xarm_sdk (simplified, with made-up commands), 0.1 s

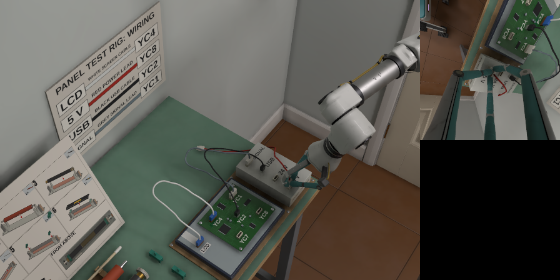R 414 -193 76, 40 5 -92, 90 -22 38, 6, tips 0 0 197, 12 7 199, -12 7 199. Base. Camera 172 761 1437, 29 -56 -78, -89 -46 0
arm.set_servo_cartesian([414.3, -193.3, 75.7, 157.7, -7.6, 79.2])
arm.set_gripper_position(31)
arm.move_thumb(0.0, 0.3, 197.0)
arm.move_index(12.2, 7.4, 198.7)
arm.move_middle(-12.4, 7.3, 198.8)
base.move(0.0, 0.0, 0.0)

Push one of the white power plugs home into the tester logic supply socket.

arm.set_servo_cartesian([413.5, -193.2, 74.8, 157.7, -7.6, 79.2])
arm.set_gripper_position(102)
arm.move_thumb(0.0, 4.6, 195.4)
arm.move_index(-22.7, -1.6, 182.7)
arm.move_middle(22.0, -1.3, 183.4)
